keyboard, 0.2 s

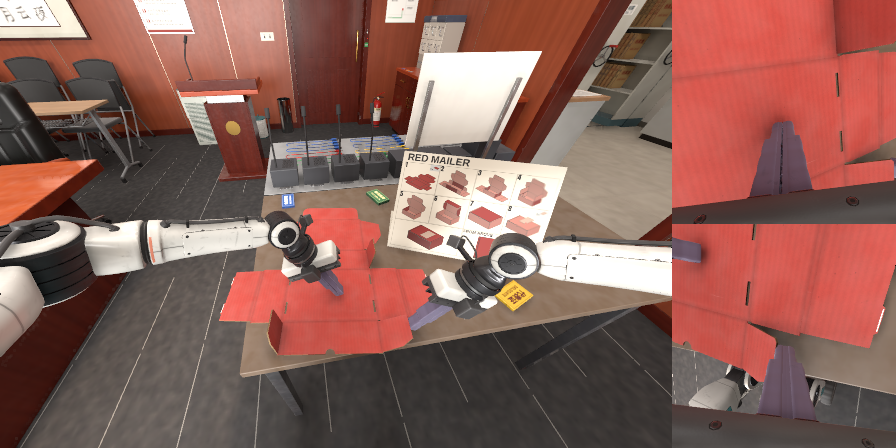R 180 517 230, -41 91 -2, 91 41 3, 0. L 5 536 329, 44 90 3, 90 -44 2, 0. Base. Head -4 42. Camera 552, 0 67 74, 100 0 0

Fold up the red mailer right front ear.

R> a21 r15 s1 l5 L> z5
